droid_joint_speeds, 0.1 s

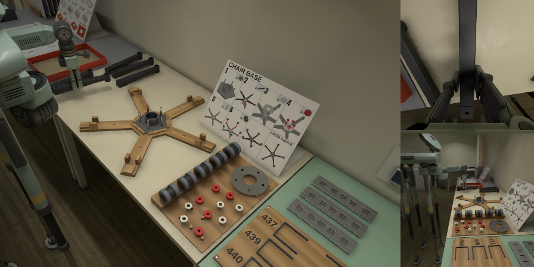R joints -112 101 74 128 72 96 -7, 477 257 78, 0 1 -100, -21 -98 -1, 27. Torso joints 532. Base. Camera 40 -957 828, 55 51 -66, 72 -70 6

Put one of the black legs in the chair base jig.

[0.56, 0.47, -0.06, -0.04, -0.40, -0.28, -1.81, 1.00, -0.001, 0.000, 0.000, 0.00]
